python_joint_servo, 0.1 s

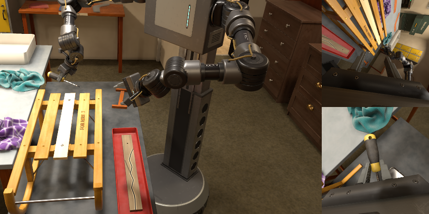R joints 68 58 -112 105 -72 -49 36, 392 -526 914, 16 -50 -85, -95 -31 0, 26. L joints 78 42 -87 98 -39 21 -29, 541 93 1142, -1 -82 -57, 0 -57 82, 55. Torso joints 915. Base. Camera 1246 820 1744, -67 -51 -54, -64 76 8
right.servo_j([1.179, 1.006, -1.956, 1.833, -1.252, -0.861, 0.632])
right.gripper.move(0.026)
left.servo_j([1.353, 0.735, -1.524, 1.717, -0.685, 0.371, -0.512])
left.gripper.move(0.055)
torso.move(0.915)
base.move(0.000, 0.000, 0.000)

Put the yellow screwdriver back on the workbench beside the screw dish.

right.servo_j([1.124, 0.968, -1.920, 1.683, -1.274, -0.751, 0.799])
right.gripper.move(0.000)
left.servo_j([1.353, 0.735, -1.524, 1.717, -0.685, 0.373, -0.513])
